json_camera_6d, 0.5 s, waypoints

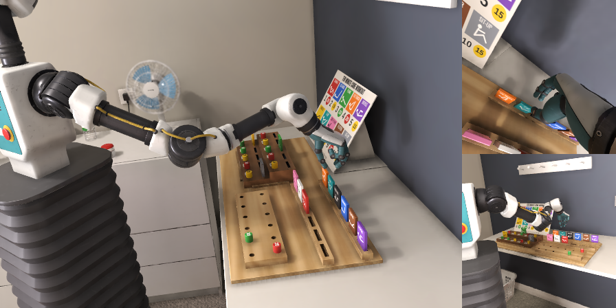R 298 29 1220, 13 91 39, 99 -14 1, 20, tips 15 29 124, 24 64 125, 6 64 126, -10 40 66, -22 39 60. Base. Camera 1574, -12 -91 -39
{"arm": {"position": [0.298, 0.029, 1.220], "rotation": [-0.061, -0.386, 0.920, 0.990, -0.139, 0.008], "gripper": 0.020, "thumb": [0.015, 0.029, 0.124], "index": [0.024, 0.064, 0.125], "middle": [0.006, 0.064, 0.126], "ring": [-0.010, 0.040, 0.066], "little": [-0.022, 0.039, 0.060]}, "base": [0.000, 0.000, 0.000]}

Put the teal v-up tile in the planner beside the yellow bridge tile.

{"arm": {"position": [0.302, 0.060, 1.233], "rotation": [-0.061, -0.387, 0.920, 0.991, -0.137, 0.008], "gripper": 0.021, "thumb": [0.015, 0.029, 0.124], "index": [0.024, 0.065, 0.125], "middle": [0.006, 0.065, 0.125], "ring": [-0.010, 0.040, 0.066], "little": [-0.021, 0.039, 0.060]}, "base": [0.000, 0.000, 0.001]}
